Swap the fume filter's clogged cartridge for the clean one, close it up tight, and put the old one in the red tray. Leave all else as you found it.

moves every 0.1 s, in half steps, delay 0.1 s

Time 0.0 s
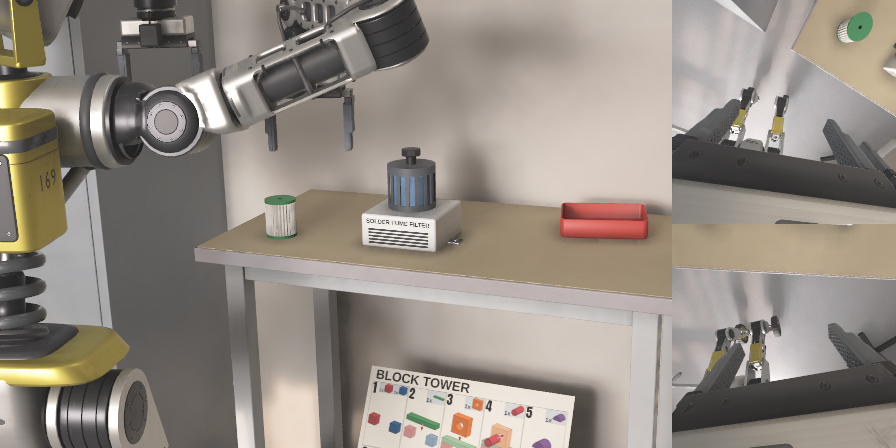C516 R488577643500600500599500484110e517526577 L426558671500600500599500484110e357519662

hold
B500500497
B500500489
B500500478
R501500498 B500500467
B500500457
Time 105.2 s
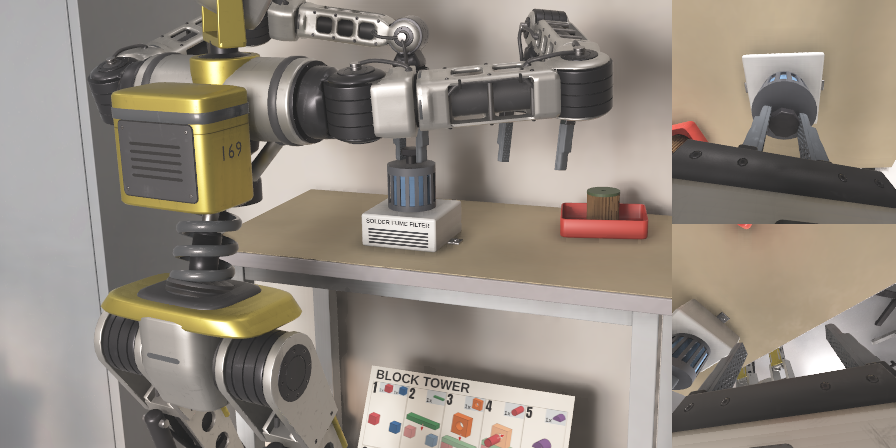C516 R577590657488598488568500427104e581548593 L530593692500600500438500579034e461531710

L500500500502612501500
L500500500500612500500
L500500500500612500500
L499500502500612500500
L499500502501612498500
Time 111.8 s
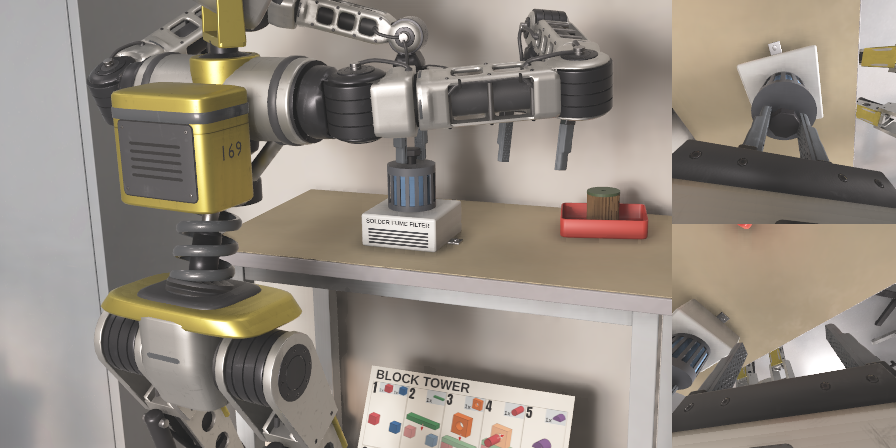C516 R577590657488598488568500427104e581548593 L530593691500600500414500449034e461524706

L500500500500610500500
L500500500500612500500
L500500500500612500500
L500500500500612500500
L500500500500612500500
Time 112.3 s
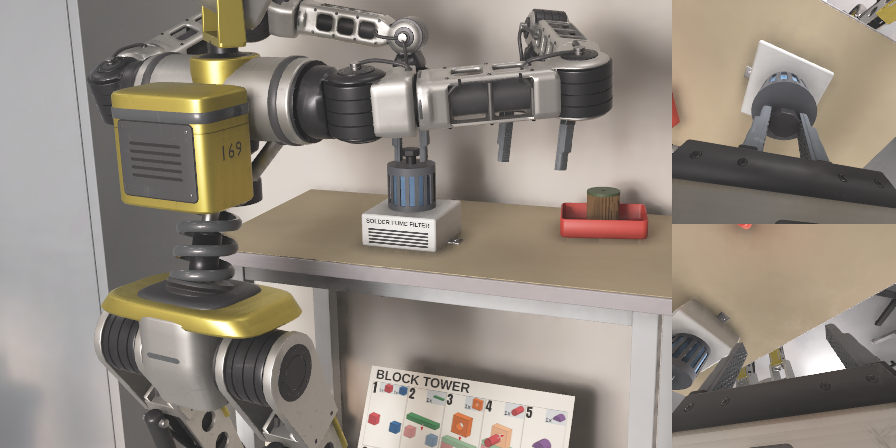C516 R577590657488598488568500427104e581548593 L530593691500600500412500547034e461529709

L500500500500612500500
L500500500500612500500
L500500500500612500500
L500500500500612500500
L500500500500612500500
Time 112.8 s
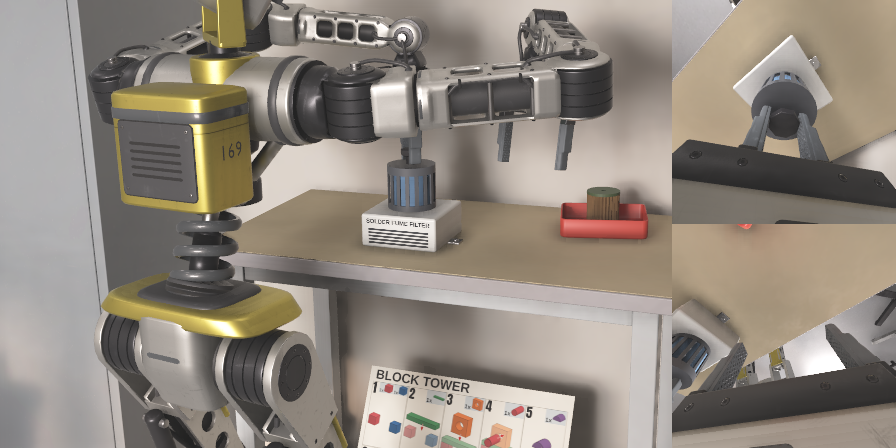C516 R577590657488598488568500427104e581548593 L530594691500600500496500600034e461534711

L499500502500612500500
L499500502500612500500
L499500502500612500500
L499500502500612500500
L499500502500612500500
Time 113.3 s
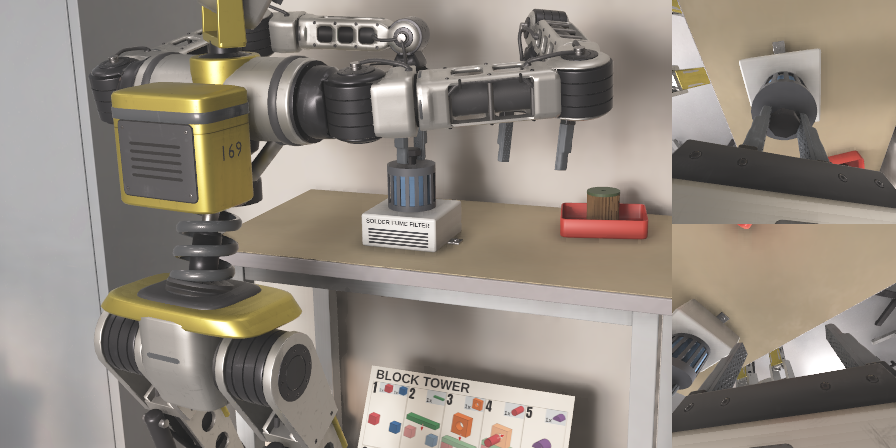C516 R577590657488598488568500427104e581548593 L530594691500600500584500554034e461538712

L499500502500614500500
L499500502500614500500e500500500
L499498502500610500500
L499500502501596498500
L502500501501578498500
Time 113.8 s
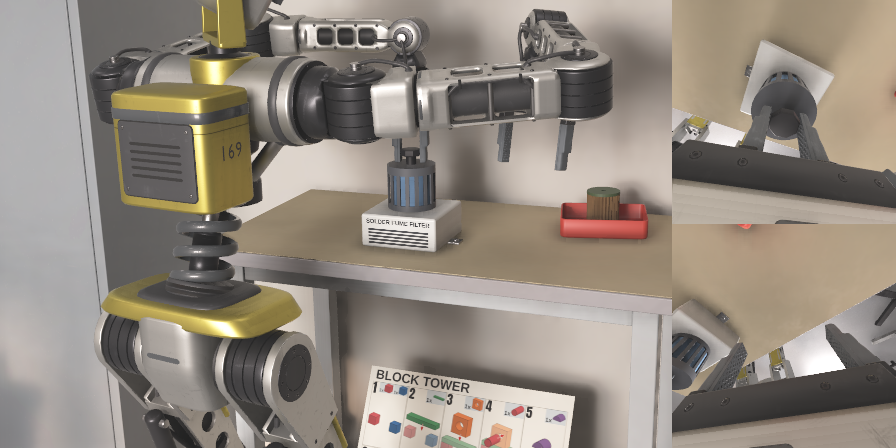C516 R577590657488598488568500427104e581548593 L530594691500600500591500458034e461539712

L500500500500560500500
L499500497499546502500
L498500499500528500500
hold
hold
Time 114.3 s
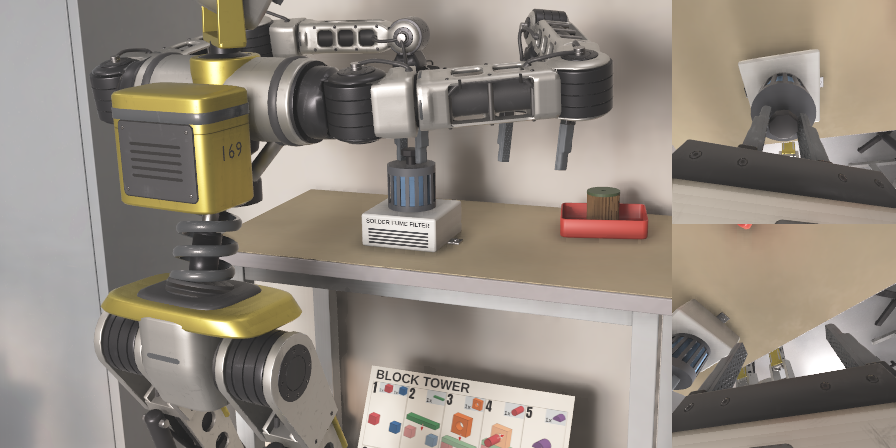C516 R577590657488598488568500427104e581548593 L530594692501600500568500427034e461540713

L498500499500504500516
hold
hold
hold
L500494500
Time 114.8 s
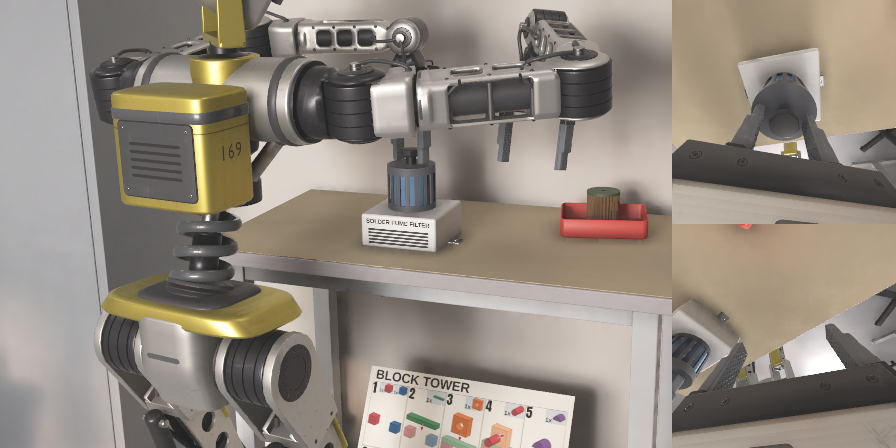C516 R577590657488598488568500427104e581548593 L530594692501600500567500426050e461540713

L500470500
L496446500500500500540
L479434498500500500540
L457434500500500500540
L430446499499500502520
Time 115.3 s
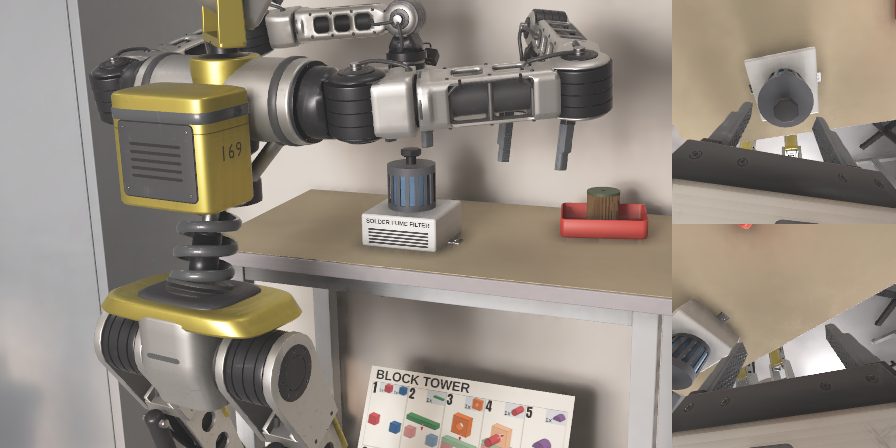C516 R577590657487598488568500427104e581548593 L527582691501600500567500425103e457533714

L411460498
L402474498
L399482498
L406492498
L415500498
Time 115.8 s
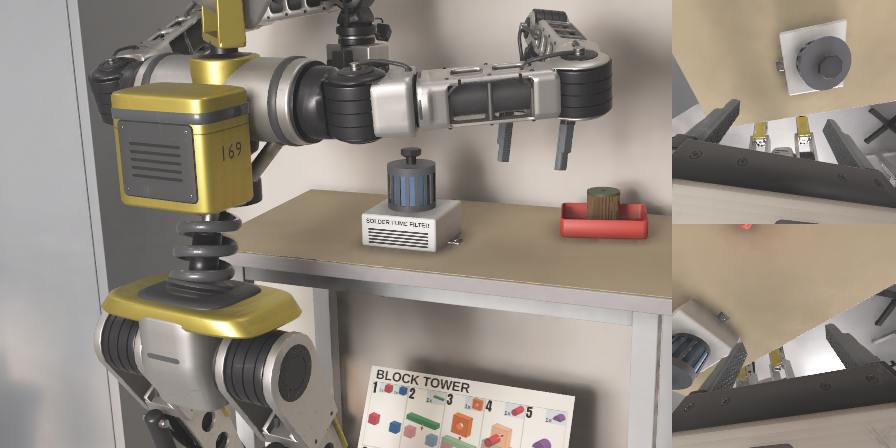C516 R577590657487598488568500427104e581548593 L503573691501600500567500425110e437530724

L437506498
L462510498
L485508499
L496504500
hold
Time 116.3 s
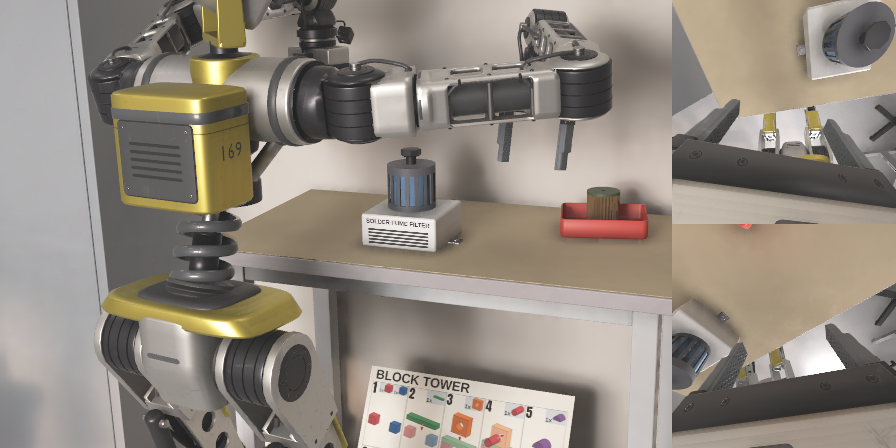C516 R577590657487598488568500427104e581548593 L491575691500600500567500425110e429531726

hold
hold
hold
hold
hold
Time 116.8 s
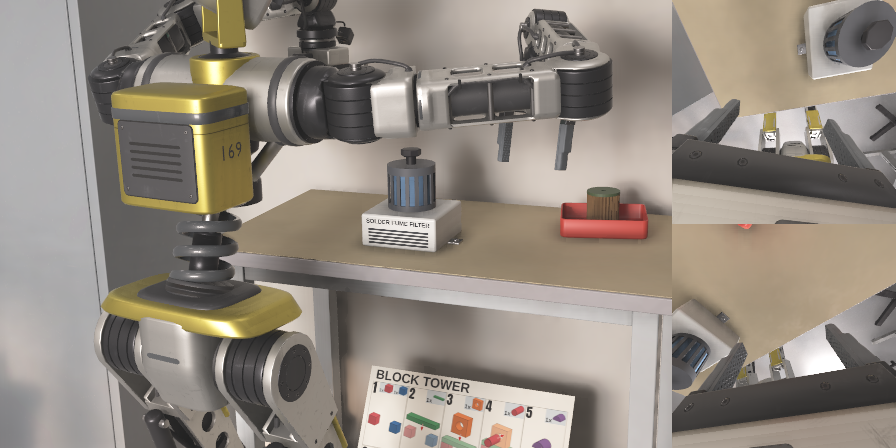C516 R577590657488598488568500427104e581548593 L491575691500600500567500425110e429531726

hold
hold
hold
hold
hold
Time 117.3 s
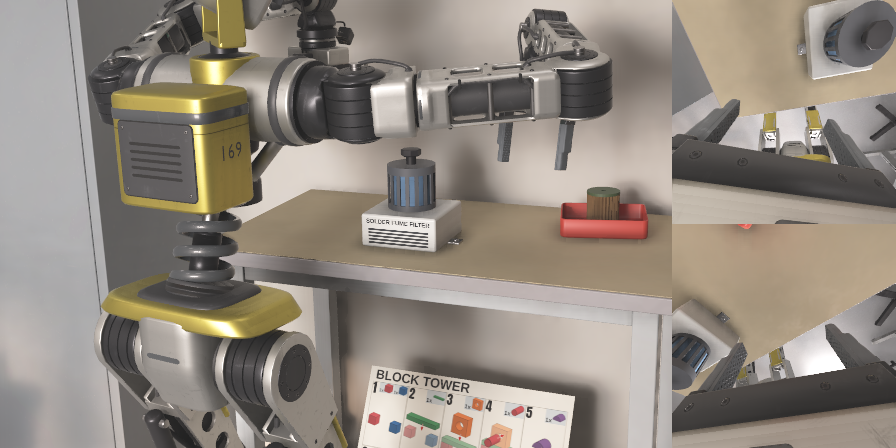C516 R577590657488598488568500427104e581548593 L491575691500600500567500425110e429532726

done
